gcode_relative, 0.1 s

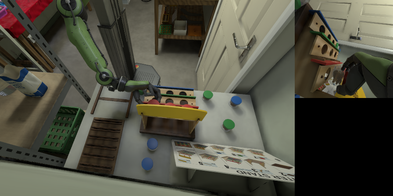R 408 -650 200, 73 -50 -46, 57 82 1, 45, tips 15 16 124, 24 75 125, 6 76 125, -10 43 55. Base. Camera 511 -930 741, -21 48 -85, 95 32 -6

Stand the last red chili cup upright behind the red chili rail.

G91 G1 X0.0 Y0.2 Z-3.8 A-0.3 B0.0 C-0.7 S29.7
